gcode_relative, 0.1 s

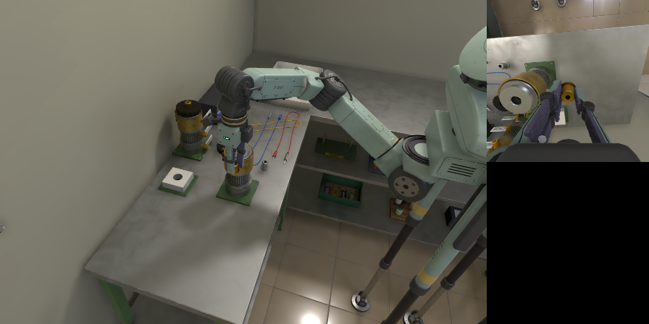R 721 183 223, 0 0 -100, 7 100 0, 22. Base. Camera 491 809 822, 23 -71 -66, -94 -33 3

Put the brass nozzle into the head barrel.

G91 G1 X5.2 Y-22.2 Z4.5 A0.0 B0.0 C0.0 S0.0
